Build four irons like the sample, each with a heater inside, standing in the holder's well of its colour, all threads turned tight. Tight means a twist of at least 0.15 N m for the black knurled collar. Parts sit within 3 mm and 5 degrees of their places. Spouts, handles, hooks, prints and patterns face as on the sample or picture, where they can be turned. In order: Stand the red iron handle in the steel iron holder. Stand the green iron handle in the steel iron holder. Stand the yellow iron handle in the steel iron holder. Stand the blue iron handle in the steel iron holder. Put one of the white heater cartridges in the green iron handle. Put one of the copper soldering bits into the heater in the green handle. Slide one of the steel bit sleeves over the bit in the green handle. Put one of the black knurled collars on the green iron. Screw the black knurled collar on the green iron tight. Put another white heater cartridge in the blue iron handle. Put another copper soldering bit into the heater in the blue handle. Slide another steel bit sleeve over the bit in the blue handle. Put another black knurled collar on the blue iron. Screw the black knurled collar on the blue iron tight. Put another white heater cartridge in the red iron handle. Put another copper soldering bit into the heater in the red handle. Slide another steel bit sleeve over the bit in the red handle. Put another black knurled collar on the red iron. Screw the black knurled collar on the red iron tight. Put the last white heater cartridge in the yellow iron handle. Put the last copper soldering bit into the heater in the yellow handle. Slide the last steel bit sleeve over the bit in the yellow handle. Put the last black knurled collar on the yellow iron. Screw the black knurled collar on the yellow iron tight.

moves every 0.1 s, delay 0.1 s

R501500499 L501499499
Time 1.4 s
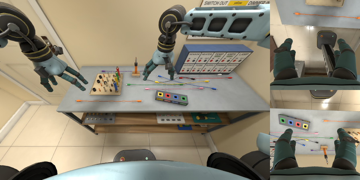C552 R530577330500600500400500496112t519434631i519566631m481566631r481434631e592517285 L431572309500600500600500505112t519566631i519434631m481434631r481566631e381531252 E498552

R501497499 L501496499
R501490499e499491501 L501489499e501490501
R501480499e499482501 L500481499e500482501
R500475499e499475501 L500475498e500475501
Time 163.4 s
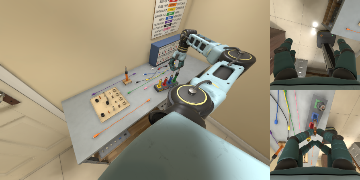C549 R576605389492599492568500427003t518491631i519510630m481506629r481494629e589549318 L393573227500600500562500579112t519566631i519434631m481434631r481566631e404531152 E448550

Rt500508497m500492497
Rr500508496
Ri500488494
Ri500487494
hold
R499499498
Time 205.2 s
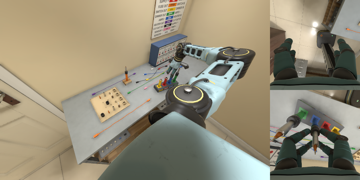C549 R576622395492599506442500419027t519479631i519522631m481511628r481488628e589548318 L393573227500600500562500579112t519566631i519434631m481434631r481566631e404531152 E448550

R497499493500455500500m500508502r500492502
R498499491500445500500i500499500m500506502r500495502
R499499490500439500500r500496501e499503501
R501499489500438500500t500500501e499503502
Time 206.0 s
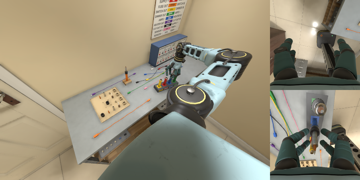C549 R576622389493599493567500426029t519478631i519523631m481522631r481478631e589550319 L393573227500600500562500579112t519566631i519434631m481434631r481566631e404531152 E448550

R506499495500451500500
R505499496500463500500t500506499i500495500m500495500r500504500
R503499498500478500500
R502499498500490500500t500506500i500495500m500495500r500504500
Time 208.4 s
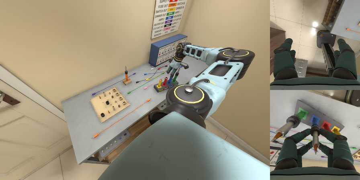C549 R576622395492599506438500422017t519484630i519517630m481504626r481493627e589548318 L393573227500600500562500579112t519566631i519434631m481434631r481566631e404531152 E448550

Rt500499500i500501500m500501500r500499500
R500499498500497500500t500497500i500503500m500503500r500497500
R499498497500487500500t500496500i500504500m500504500r500496500
R498498495500475500500
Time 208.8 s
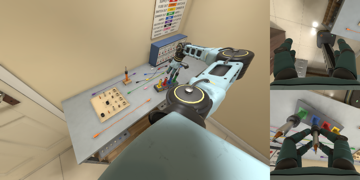C549 R576622395492599505443500418023t519481630i519520631m481507627r481490627e589548318 L393573227500600500562500579112t519566631i519434631m481434631r481566631e404531152 E448550

R497499493500459500500m500507501r500495501
R498499491500447500500t500499500m500510503r500492502
R499499490500440500500t500498501m500511503r500491503e499504502
R500499490500438500500m500509503e499505502
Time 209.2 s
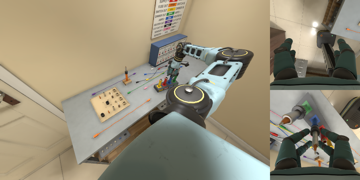C549 R575621392490600500499500400027t519479630i519522631m481516629r481483629e589549318 L393573227500600500562500579112t519566631i519434631m481434631r481566631e404531152 E448550

R502499490500438500500m500506502r500495502e499503501
R504499490500438500500e499502502
R505499491500438500500r500498501e499500501
R506499492500439501500e499501502
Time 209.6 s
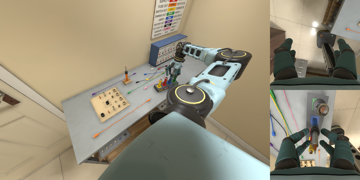C549 R576621389493600493569499428028t519478631i519522631m481521631r481479631e589550319 L393573227500600500562500579112t519566631i519434631m481434631r481566631e404531152 E448550

R506499494500447501500m500501500r500499500e499500502
R506499496500458500500t500505500i500495500m500495500r500505500e500502500
R504499498500474500500m500495500
R502499499500487500500t500505500r500505500
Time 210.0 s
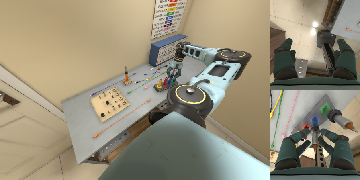C549 R578621388498599490597500476022t519481631i519519631m481519631r481481631e589550319 L393573227500600500562500579112t519566631i519434631m481434631r481566631e404531152 E448550

Rt500501500i500499500m500499500r500501500
R500499498500501500500t500511496i500484494m500485494r500515494
R499499499500512500500t500520490i500469484m500471484r500529484
R497499500500525500500t500524487i500464479m500468480r500532480
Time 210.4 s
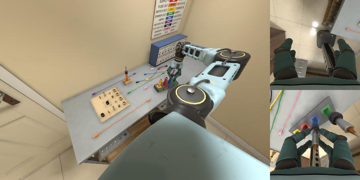C549 R578621388498599490597500475017t519484630i519517631m481506627r481494627e589550319 L393573227500600500562500579112t519566631i519434631m481434631r481566631e404531152 E448550

R494499502501542500500t500520490i500468482m500481488r500519488
R493499503501554500500t500520491i500468483m500482490r500518490
R493499505501561500500t500519492i500469484
R495499506500563500500m500483491r500517491e501501500
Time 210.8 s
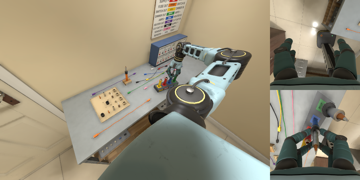C549 R576622389493600493566500425016t519485630i519517631m481505626r481495626e589549319 L393573227500600500562500579112t519566631i519434631m481434631r481566631e404531152 E448550

R496499507500564500500t500518492i500470485m500484491e501501499
R498499508500564500500t500517493i500472486m500485492r500515492e501500499
R500499508500564500500t500516493i500473487m500486492r500514492e501498498
R502499508501562500500t500516494i500474488m500487493r500513493e501497499
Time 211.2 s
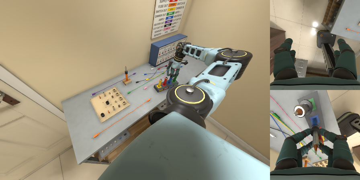C549 R575622393490600500491499400017t519484630i519517631m481505627r481495627e589549318 L393573227500600500562500579112t519566631i519434631m481434631r481566631e404531152 E448550

R503499506501554500500t500515494i500475489m500488494r500512494e502498497
R503499504500542500500t500511496i500481493m500491496r500509496
R502499501500524500500t500504499i500493498m500497499r500503499
Rt500499500i500501500m500501500r500499500
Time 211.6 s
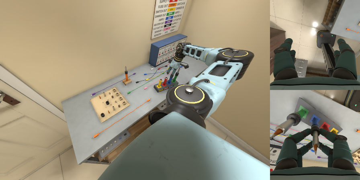C549 R575622395492600506440500420018t519484630i519518631m481506627r481494627e589549318 L393573227500600500562500579112t519566631i519434631m481434631r481566631e404531152 E448550

R501499499t500497500i500503500m500503500r500497500
R501499499500498500500t500496500i500505500m500504500r500496500
R499499497500487500500
R498499495500474500500i500501500m500507501r500493501
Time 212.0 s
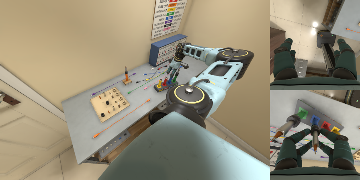C549 R576622395492600505442500418026t519480631i519522631m481510627r481490628e589549318 L393573227500600500562500579112t519566631i519434631m481434631r481566631e404531152 E448550

R497499493500459500500t500499500m500509502r500491502
R498499491500447500500t500499500m500509503r500490503
R499499490500440500500t500499500i500501500m500508502e500505500
R500499489500438500500r500495501
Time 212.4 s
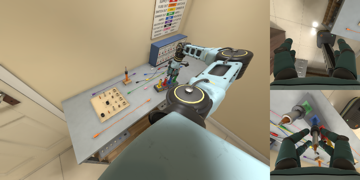C549 R575622392491600500499500400027t519478631i519522631m481519630r481481630e589549318 L393573227500600500562500579112t519566631i519434631m481434631r481566631e404531152 E448550

R502498490500438501500t500499500m500503501r500497501
R504498491500438501500m500502501
R505499491500438500500
R506499492500439500500r500499500e499501502
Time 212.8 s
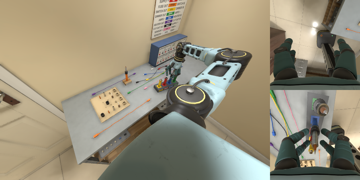C549 R576622389493600493569500428029t519478631i519523631m481522631r481478631e589549319 L393573227500600500562500579112t519566631i519434631m481434631r481566631e404531152 E448550

R506499494500447500500i500499500e500503500
R506499496500458500500t500504500i500495500m500495500r500505500
R504499498500474500500
R502499498500487500500t500504500i500495500m500495500r500505500
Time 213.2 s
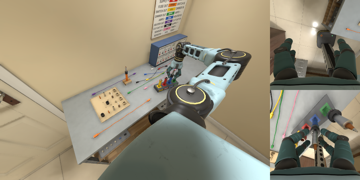C549 R578621388498599490597500476023t519480631i519520631m481519631r481481631e589550319 L393573227500600500562500579112t519566631i519434631m481434631r481566631e404531152 E448550

Rt500504500i500495500m500496500r500504500
R500499499500501500500t500505498i500492497m500492497r500508497
R499499499500512500500t500515494i500476489m500477489r500523489
R497499500500525500500t500524488i500463478m500466479r500534479
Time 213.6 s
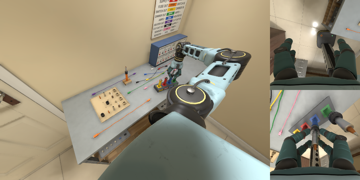C549 R578622388498599490597500475018t519483630i519517631m481509628r481491628e589550319 L393573227500600500562500579112t519566631i519434631m481434631r481566631e404531152 E448550

R494499502500542500500t500523488i500464478
R493499504501554500500t500523488i500465479m500477485r500523485
R493499505501561500500t500522490i500466481m500479487r500521487e502501498
R495498506501563500500i500467481e502502499
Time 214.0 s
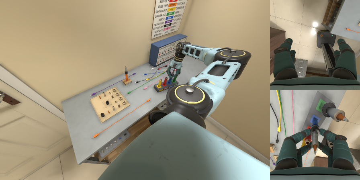C549 R576622389493600493566500424016t519484630i519516631m481505626r481495626e589549319 L393573227500600500562500579112t519566631i519434631m481434631r481566631e404531152 E448550

R496499507500564500500t500521491m500480488e501501499
R498499508500564500500i500468482r500520488e501499498
R500499508500564500500t500520491m500481488r500519488
R502499508501562500500i500469483m500481489r500518489
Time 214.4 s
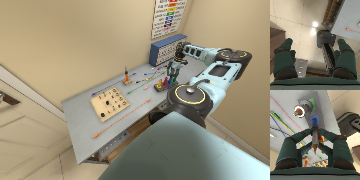C549 R575622393490600500491499400016t519484630i519516631m481505627r481495627e589549318 L393573227500600500562500579112t519566631i519434631m481434631r481566631e404531152 E448550

R503499506501554500500t500519492i500470484m500482490
R503499504500542500500r500517490
R503499502500525500500
hold
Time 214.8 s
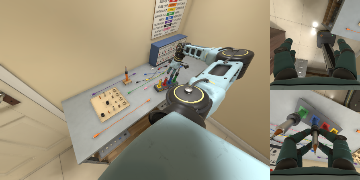C549 R576622395492600505440500420017t519484630i519516631m481505627r481495627e589548318 L393573227500600500562500579112t519566631i519434631m481434631r481566631e404531152 E448550

Rt500518492i500471485m500484490
R500498498500501500500t500518493m500484491r500516491
Ri500472486
hold
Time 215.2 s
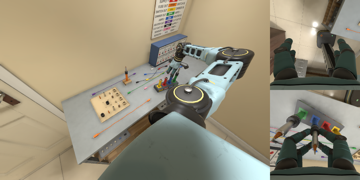C549 R576622395492600506437499422017t519484630i519516631m481505627r481495627e589548318 L393573227500600500562500579112t519566631i519434631m481434631r481566631e404531152 E448550

R501499499t500513495i500478491m500488494r500512494
R500499499501499500500t500505498i500492497m500496498r500504498
R500499498500498500500t500499500i500501500m500501500r500499500
R500499498500498500500t500497500i500503500m500503500r500497500
R500499498500497500500t500496500i500504500m500504500r500496500
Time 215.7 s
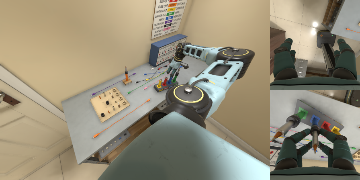C549 R576622395492600506439500421021t519481630i519519631m481507628r481493628e589548318 L393573227500600500562500579112t519566631i519434631m481434631r481566631e404531152 E448550

R499499498500487500500
R498499496500475500500m500507501r500493501e500504500
R497499493500459500500m500509502r500491502e500505500
R498499491500447500500t500499501i500501500m500510503r500491503e500505500
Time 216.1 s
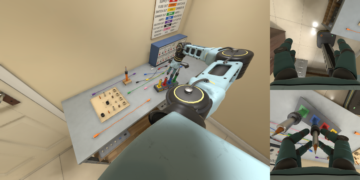C549 R575622394491600503463500407027t519479630i519522631m481514628r481486628e589549318 L393573227500600500562500579112t519566631i519434631m481434631r481566631e404531152 E448550

R499499490500440500500r500492503e499503501
R500499490500438500500m500505502e499502501
R502499490500438500500m500503501e499502501
R504499490500438501500r500498500
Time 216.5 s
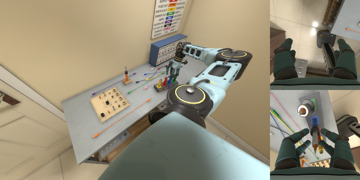C549 R575622391491600496537500407028t519478631i519522631m481521631r481479631e589550318 L393573227500600500562500579112t519566631i519434631m481434631r481566631e404531152 E448550

R505499491500438501500
R507499492500439500500m500501500
R507499494500447500500
R506499496500458500500t500506500i500495500m500495500r500505500
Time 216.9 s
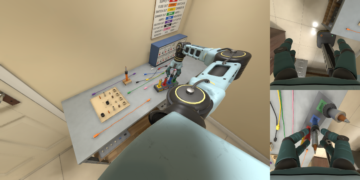C549 R577622388496599491590500457028t519478631i519522631m481522631r481478631e589549319 L393573227500600500562500579112t519566631i519434631m481434631r481566631e404531152 E448550

R503499497500474500500m500495500
R502499498500487500500t500506500i500495500m500495500
Rt500501500i500499500m500499500r500501500
R500499499500501500500t500511495i500483493m500485494r500515494
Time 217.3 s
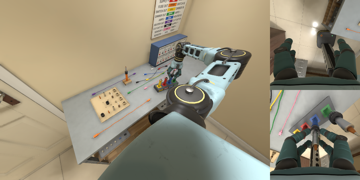C549 R578622387498599490598500480021t519482632i519520631m481517631r481482631e588549319 L393573227500600500562500579112t519566631i519434631m481434631r481566631e404531152 E448550

R498499500500512500500t500520490i500469484m500472485r500528485e501505498
R496499500500525500500t500523488i500466480m500470482r500530482
R495499502501542500500t500520491i500468483m500482490r500518490
R494499503500554500500i500469484
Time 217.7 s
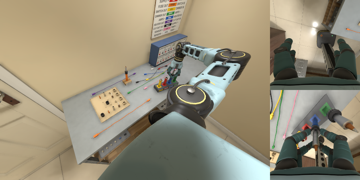C549 R577621388496599491589500454016t519485630i519518630m481505626r481495626e589550319 L393573227500600500562500579112t519566631i519434631m481434631r481566631e404531152 E448550

R494498505500561500500m500484491r500516491
R494498506500563500500t500518492i500470485m500484491r500516492
R496499507501564500500i500471486m500485492r500514492e502499499
R498499508501564500500t500517493i500472487m500486493r500514493e502500498
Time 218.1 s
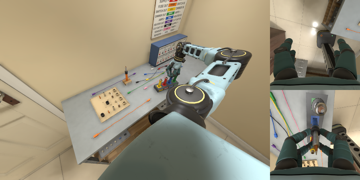C549 R575621391491600496531500405017t519485630i519518631m481505626r481494627e589549318 L393573227500600500562500579112t519566631i519434631m481434631r481566631e404531152 E448550

R500499508500564500500t500516493i500473487m500487493r500513493e501499498
R502499507500562500500t500516494i500474488m500488494r500512494e501499499
R503499506500554500500t500515494i500475489m500489494r500511494
R503499504500542500500t500511496i500481493m500492496r500508496
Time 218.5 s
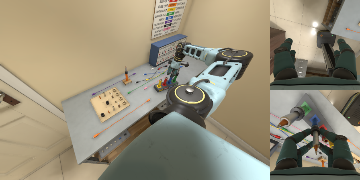C549 R575622394491600504456500410017t519485630i519518631m481505627r481494627e589549318 L393573227500600500562500579112t519566631i519434631m481434631r481566631e404531152 E448550

R502499502500524500500t500504499i500493498m500497499r500503499
Rt500499500i500501500m500501500r500499500
Rt500497500i500503500m500503500r500497500
R500499498501497500500t500496500i500505500m500505500r500495500
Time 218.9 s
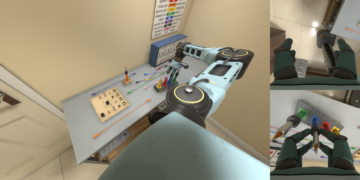C549 R576622395492600505438499421021t519482631i519520631m481507627r481492627e589548318 L393573227500600500562500579112t519566631i519434631m481434631r481566631e404531152 E448550

R499499497501487500500
R498499495500475500500i500501500m500507501r500494501
R498499493500459500500t500498500m500509502r500492502
R498499491500447500500m500509503r500491503e500504500
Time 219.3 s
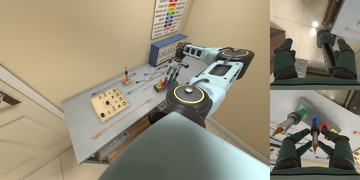C549 R575622394491600503462500407027t519479631i519523631m481514628r481486628e589548318 L393573227500600500562500579112t519566631i519434631m481434631r481566631e404531152 E448550

R499499490500440500500m500507503r500493503e500506500
R500499490500438500500t500499500m500505502r500495502
R502498490500438500500r500497501
R503498490500438500500
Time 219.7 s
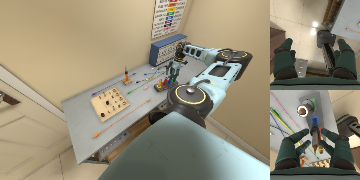C549 R575622390491600496537500407028t519478631i519522631m481521631r481479631e589550318 L393573227500600500562500579112t519566631i519434631m481434631r481566631e404531152 E448550

R505499491500438500500
R506499493500439500500m500501500r500499500
R507499494500447500500e500503501
R506499496500458500500t500504500i500495500m500495500r500504500
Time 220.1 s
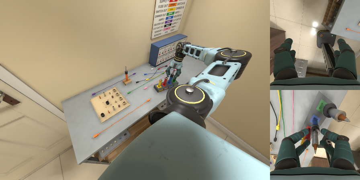C549 R577621388496600491590500457029t519478631i519522631m481522631r481478631e589549319 L393573227500600500562500579112t519566631i519434631m481434631r481566631e404531152 E448550

R504499497500474500500m500495500
R502499498500487500500t500504500i500495500m500495500r500504500
Rt500504500i500496500m500496500r500504500
R500499499500501500500t500505498i500492497m500492497r500507497
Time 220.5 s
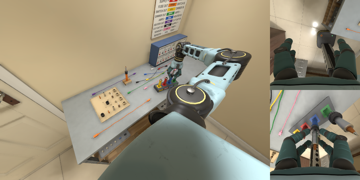C549 R578621388498599490598500480021t519481631i519518631m481517631r481482631e589550319 L393573227500600500562500579112t519566631i519434631m481434631r481566631e404531152 E448550

R498499500500512500500t500515493i500475488m500477489r500523489
R497499500500525500500t500524487i500463477m500466478r500534479
R494499502500542500500t500524488i500463477
R494499503501554500500i500462477m500476484r500524485
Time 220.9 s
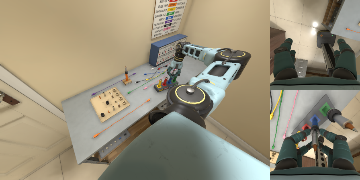C549 R577621388496599491589499454016t519484629i519516630m481505626r481495626e588549319 L393573227500600500562500579112t519566631i519434631m481434631r481566631e404531152 E448550

R493499505501561500500e502502498
R495499506500563500500i500463477
R496499507500564500500
R498499508500564500500t500523489i500464478m500477485r500523485
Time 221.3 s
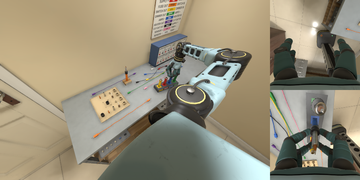C549 R575622391491600496531499405016t519484629i519516630m481505626r481495626e589550319 L393573227500600500562500579112t519566631i519434631m481434631r481566631e404531152 E448550

R500499508501564500500
R502499508501562500500t500522490i500465479m500478486r500521486e502500498
R503499506501554500500t500521490i500466480
R503499504500542500500m500479486r500521487
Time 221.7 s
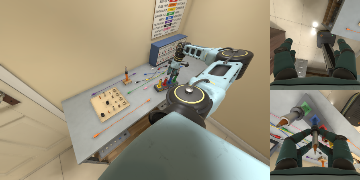C549 R575622394491600504456500410016t519484629i519516630m481505627r481495626e589549318 L393573227500600500562500579112t519566631i519434631m481434631r481566631e404531152 E448550

R503499502500525500500r500520487
hold
hold
R500499499501501500500
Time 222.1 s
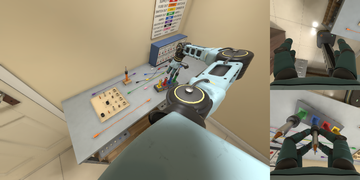C549 R576622395492600506438500422016t519484629i519516630m481505627r481495626e589549318 L393573227500600500562500579112t519566631i519434631m481434631r481566631e404531152 E448550

hold
hold
R501499498500499500500t500516494i500473487m500484491r500516491
R500499498500498500500t500506498i500490496m500494497r500505497
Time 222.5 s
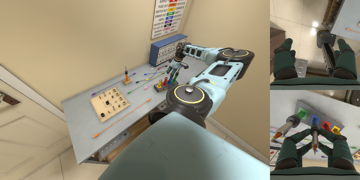C549 R576622395492599506437500422017t519484630i519516630m481505627r481495626e589548318 L393573227500600500562500579112t519566631i519434631m481434631r481566631e404531152 E448550

R500499499500498500500t500499500i500501500m500501500r500499500
R500499499500497500500t500497500i500503500m500503500r500497500
R499498497500487500500t500497500i500503500m500504500r500497500
R498499495500475500500
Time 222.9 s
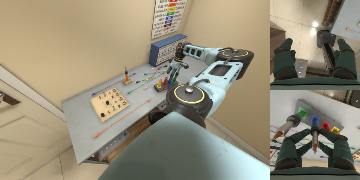C549 R576622395492600505443500418023t519480630i519520631m481508627r481492627e589548318 L393573227500600500562500579112t519566631i519434631m481434631r481566631e404531152 E448550

R497499493500459500500
R498499491500447500500i500501500m500508502r500492502
R499499490500440500500t500499501i500502500m500510503r500490503e500505500
R500499489500438500500t500498501m500510503r500490503
